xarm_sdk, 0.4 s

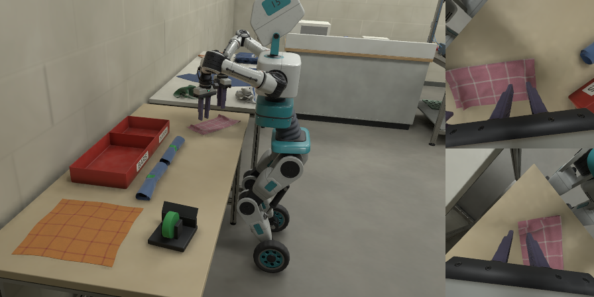R 348 -141 75, 0 0 -100, -62 78 0, 34. L 408 79 74, 3 -2 -100, 54 84 0, 34. Base. Camera 43 1951 770, 12 -90 -42, -99 -16 5
right.set_servo_cartesian([348.4, -140.5, 74.8, 179.9, 0.2, -141.4])
right.set_gripper_position(228)
left.set_servo_cartesian([407.6, 79.4, 73.8, 179.9, 2.1, 147.1])
left.set_gripper_position(228)
base.move(0.0, 0.0, 0.0)

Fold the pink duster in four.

right.set_servo_cartesian([352.7, -137.5, 74.8, 179.9, 0.2, -124.3])
left.set_servo_cartesian([392.2, 77.7, 74.6, 180.1, 2.5, 147.2])
